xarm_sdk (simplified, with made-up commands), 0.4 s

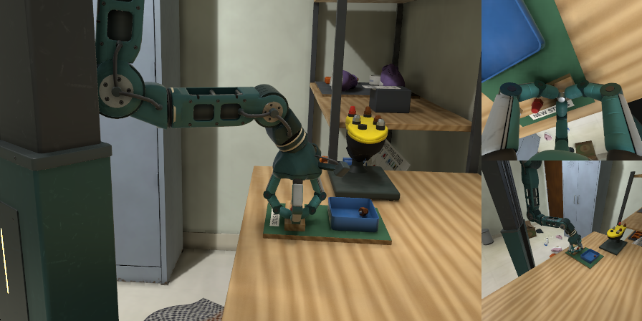R 327 -134 842, 0 0 -100, -94 33 0, 12, tips 0 -15 135, 12 7 136, -12 7 136. Base. Camera -434 -690 1207, 71 66 -25, 68 -73 1
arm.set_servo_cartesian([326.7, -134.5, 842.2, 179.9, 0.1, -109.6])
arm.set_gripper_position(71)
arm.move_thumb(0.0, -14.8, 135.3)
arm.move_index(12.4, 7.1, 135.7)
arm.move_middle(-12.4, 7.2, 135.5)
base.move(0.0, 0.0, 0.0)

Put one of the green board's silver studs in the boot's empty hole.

arm.set_servo_cartesian([328.2, -134.6, 864.5, 180.2, 0.0, -109.3])
arm.set_gripper_position(0)
arm.move_thumb(0.0, -11.1, 132.7)
arm.move_index(6.0, 3.5, 131.1)
arm.move_middle(-6.0, 3.5, 131.0)
